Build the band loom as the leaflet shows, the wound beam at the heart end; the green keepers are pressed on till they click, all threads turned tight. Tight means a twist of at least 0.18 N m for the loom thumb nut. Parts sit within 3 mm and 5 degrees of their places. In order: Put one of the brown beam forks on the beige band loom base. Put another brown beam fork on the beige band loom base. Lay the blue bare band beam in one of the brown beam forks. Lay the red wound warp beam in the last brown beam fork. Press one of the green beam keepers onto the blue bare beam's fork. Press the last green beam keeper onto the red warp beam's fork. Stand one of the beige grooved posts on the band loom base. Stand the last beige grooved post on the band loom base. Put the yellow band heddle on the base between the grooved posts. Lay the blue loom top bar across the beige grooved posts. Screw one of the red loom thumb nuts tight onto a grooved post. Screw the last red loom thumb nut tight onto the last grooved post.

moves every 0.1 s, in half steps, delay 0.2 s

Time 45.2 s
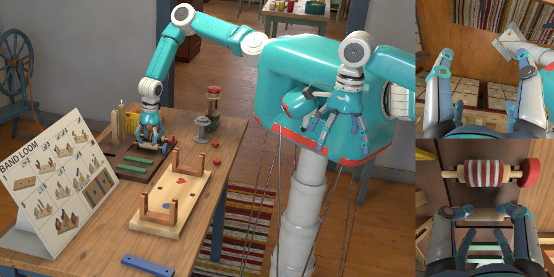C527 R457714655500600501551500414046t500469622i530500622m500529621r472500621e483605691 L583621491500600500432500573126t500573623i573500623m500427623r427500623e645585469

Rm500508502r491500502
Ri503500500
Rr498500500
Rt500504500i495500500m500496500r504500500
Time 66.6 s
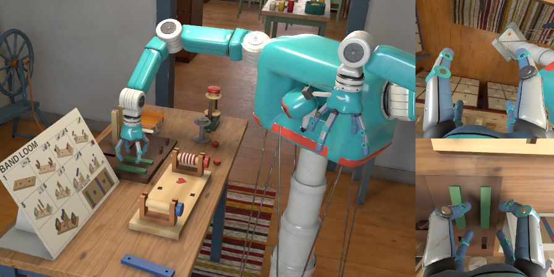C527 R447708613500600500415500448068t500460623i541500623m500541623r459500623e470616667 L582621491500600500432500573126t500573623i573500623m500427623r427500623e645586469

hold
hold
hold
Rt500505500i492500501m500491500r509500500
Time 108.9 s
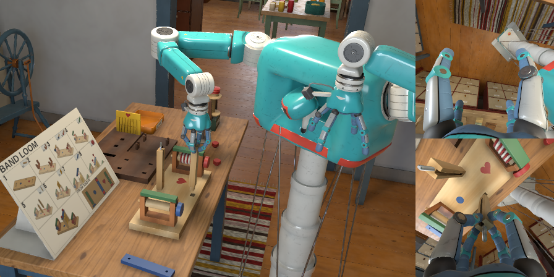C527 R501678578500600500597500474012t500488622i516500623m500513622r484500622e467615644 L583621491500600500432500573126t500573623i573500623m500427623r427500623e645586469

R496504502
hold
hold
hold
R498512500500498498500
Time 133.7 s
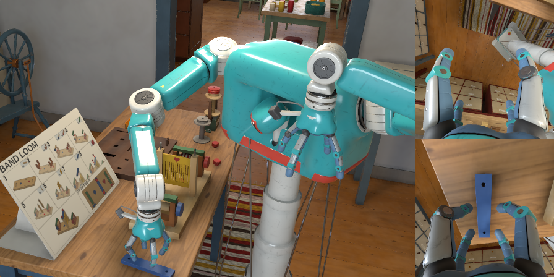C527 R473718495500600500592500539059t500464623i536500623m500536623r464500624e462641565 L561621464500600500428500569126t500573623i573500623m500427623r427500623e624585445

R500528502
R500526504
R500524504
R500518504
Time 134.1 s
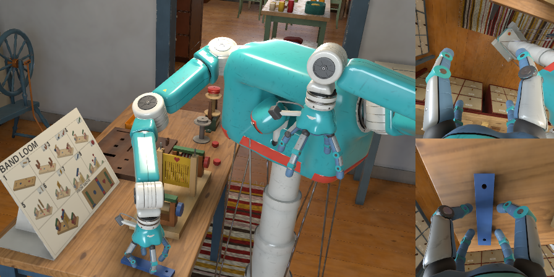C527 R473724495500600500592500539059t500464623i536500623m500536623r464500624e464644564 L561621464500600500428500569126t500573623i573500623m500427623r427500623e624585445

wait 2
Rt500501500i499500500m500498500r502500500
Rt500505500i495500500m500495500r505500500
hold
Rt500504500i495500500m500495500r506500500
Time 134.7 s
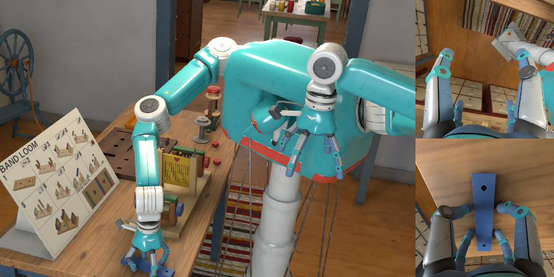C527 R473726495500600500592500539059t500464623i536500623m500536623r464500623e466646564 L561621464500600500428500569126t500573623i573500623m500427623r427500623e624585445

Rt500504500i495500500m500495500r506500500
Rt500504500i495500500m500495500
Rt500511497i484500495m500484495r517500494
Rt500526488i464500480m500464480r537500479
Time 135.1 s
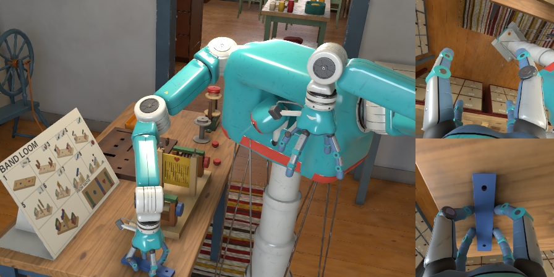C527 R473726495500600500592500539048t500469623i531500623m500531623r469500623e466646564 L561621464500600500428500569126t500573623i573500623m500427623r427500623e624585445

Rt500534479i456500466m500456466r545500465
R500496502t500527485i463500476m500462475r538500475
R500488502t500521489i469500482m500468481r532500481
R500468502t500517492i473500486m500473486r528500486e498476488
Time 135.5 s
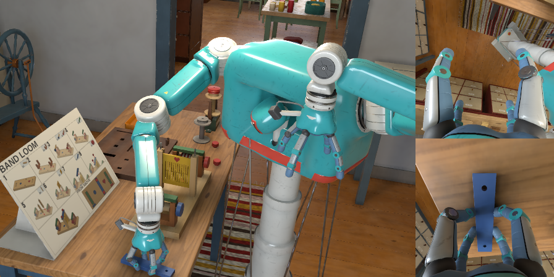C527 R473727495500600500592500539039t500474622i526500622m500526622r474500622e466646564 L561621464500600500428500569126t500573623i573500623m500427623r427500623e624585445

R500444504t500515494i477500489m500476489r524500489e488462490
R500424504t500514494i479500490m500478490r522500490
R502410504t500513495i479500491m500479491
R502402504i480500491m500480491r521500491
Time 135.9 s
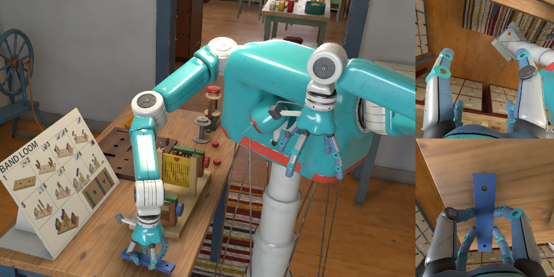C527 R473720495500600500592500539039t500474622i526500622m500526622r474500622e463641565 L561621464500600500428500569126t500573623i573500623m500427623r427500623e624585445

R500400504500500498500t500512495i481500491r520500491
R500400504i481500492m500481492r520500492
R500402504i482500492r519500492
R500406502e503444482
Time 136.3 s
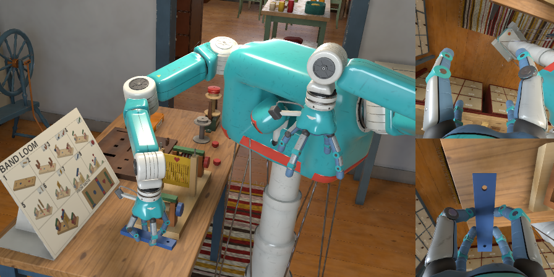C527 R473699495500600500592500539040t500473622i526500622m500526622r474500622e456631567 L561621464500600500428500569126t500573623i573500623m500427623r427500623e624585445

R502410502e505440484
R500426504e509454482
R500446504
R500470504
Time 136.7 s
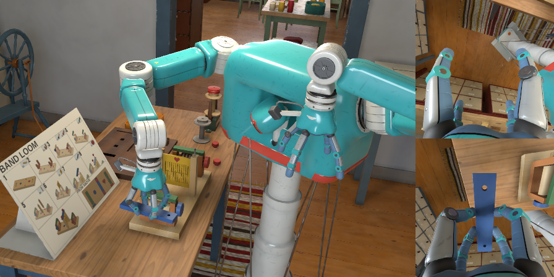C527 R473678495500600500592500539040t500473622i526500622m500526622r473500622e453619568 L561621464500600500428500569126t500573623i573500623m500427623r427500623e624585445

R500488504
hold
hold
hold
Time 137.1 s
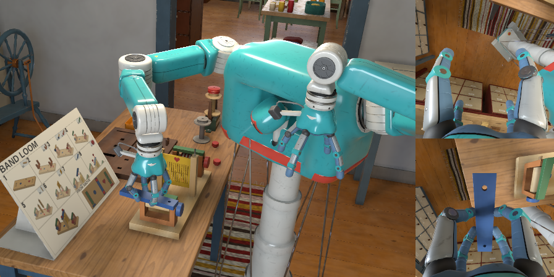C527 R473670495500600500592500539040t500473622i526500622m500526622r473500622e453615568 L561621464500600500428500569126t500573623i573500623m500427623r427500623e624585445

B498500496
B494500485
B489500471
R500500508 L500498508 B484500458
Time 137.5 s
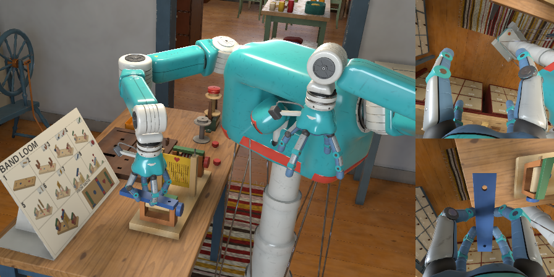C527 R473670496500600500592500539040t500473622i526500622m500526622r473500622e453615568 L561621464500600500428500569126t500573623i573500623m500427623r427500623e624585445

L498498508 B479499447
R498500506 B476497436
B474496425
L496500502 B472495413
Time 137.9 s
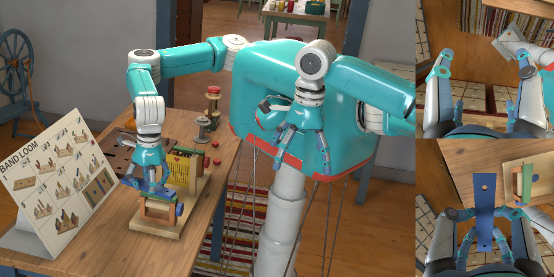C527 R471670510500600500596500530040t500473622i526500622m500526622r473500622e459615584 L555621470500600500435500576126t500573623i573500623m500427623r427500623e616585444

R499502504 B471495403
L497500505 B471493401
B473491402
B476489407
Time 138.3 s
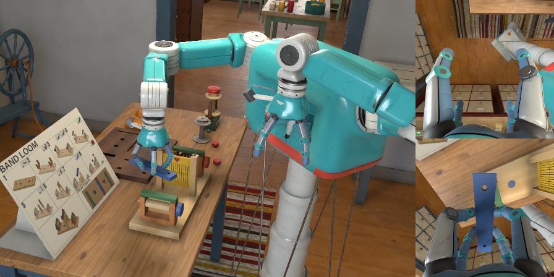C527 R472670531500600500599500515040t500473622i526500622m500526622r473500622e473615610 L549621479500600500447500585126t500573623i573500623m500427623r427500623e604585445

B479487414
B483485425
B487483437
B492481454
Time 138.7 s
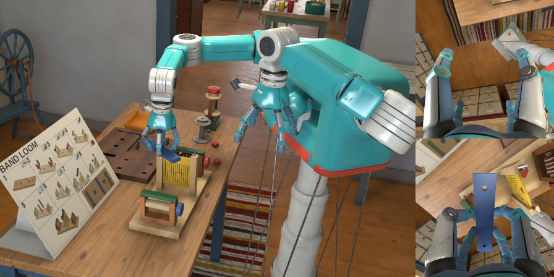C527 R476670560500600500600500494040t500473622i526500622m500526622r473500622e490615634 L540621493500600500466500594126t500573623i573500623m500427623r427500623e588585447

R499500498 L499500498
R501498486
hold
L489506486
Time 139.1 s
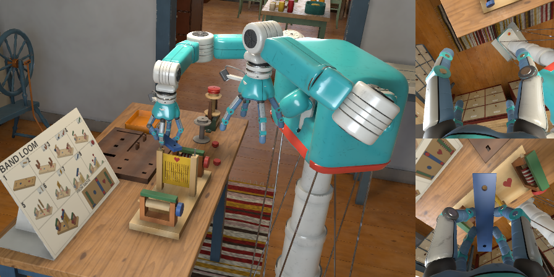C527 R477670577500600499598500482040t500473622i526500622m500526622r473500622e500615644 L533620503500600499478501598126t500573623i573500623m500427623r427500623e576586448

R496498505
hold
hold
R496500498
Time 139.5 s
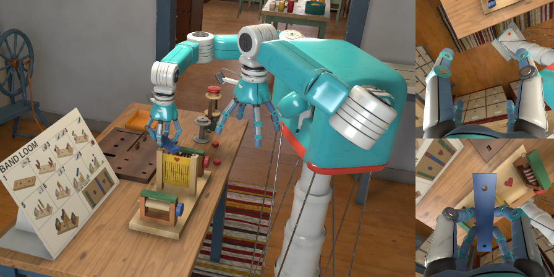C527 R476671575500600500598500482040t500473622i526500622m500526622r473500622e500615643 L531621500500600500478500598126t500573623i573500623m500427623r427500623e576586448

hold
hold
B500500500 E505499
E526494
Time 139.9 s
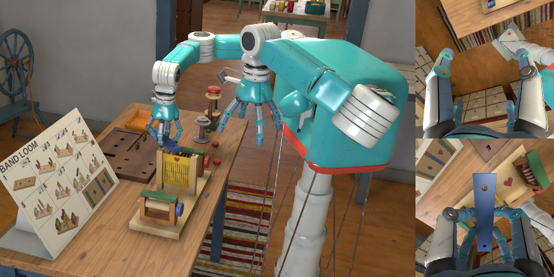C527 R476671575500600500598500482040t500473622i526500622m500526622r473500622e499615642 L532621500500600500478500598126t500573623i573500623m500427623r427500623e576586448

E557487
E583481
E590479
E574483
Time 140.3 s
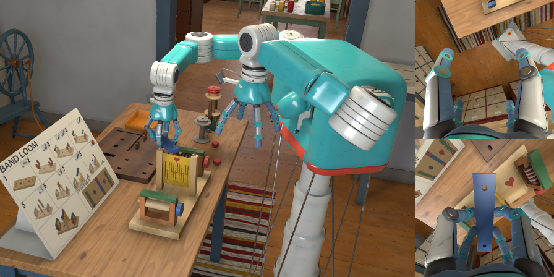C527 R476671574500600500598500482040t500473622i526500622m500526622r473500622e499615643 L531621500500600500478500598126t500573623i573500623m500427623r427500623e576586448

E545489
R496500501
hold
hold
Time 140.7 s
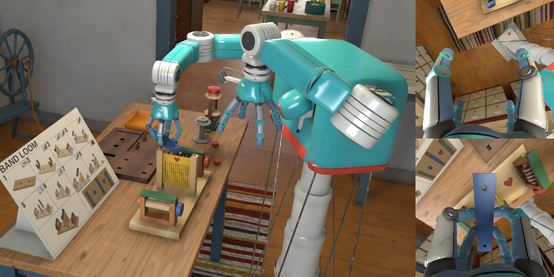C527 R476670575500600500598500482040t500473622i526500622m500526622r473500622e499615643 L532621500500600500478500598126t500573623i573500623m500427623r427500623e576586448

hold
R494500501
hold
R496500498500496500500
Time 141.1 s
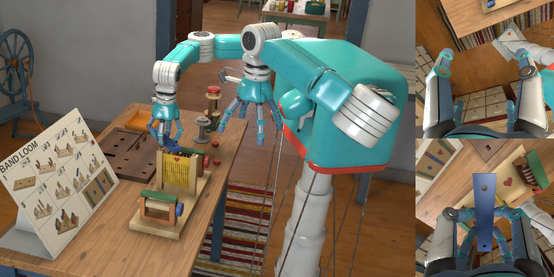C527 R477670575500600500598500482040t500473622i526500622m500526622r473500622e499615643 L532621501500600500478500598126t500573623i573500623m500427623r427500623e577586448

R502498500500490500500 L496498502
R506494501500480500500
R510494499500470500500
R512494497500464500500
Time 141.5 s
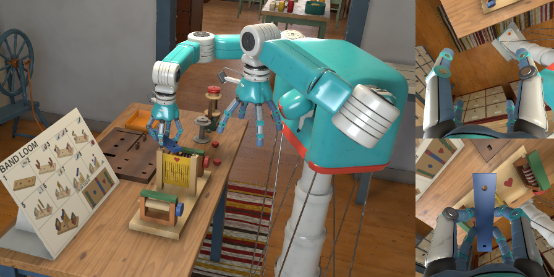C527 R477670575500600500599500486040t500473622i526500622m500526622r473500622e499615642 L532621500500600500478500598126t500573623i573500623m500427623r427500623e577586448

R514494497500462500500
R514492499500462500500
R514492499500462498500
R512492499500462498500
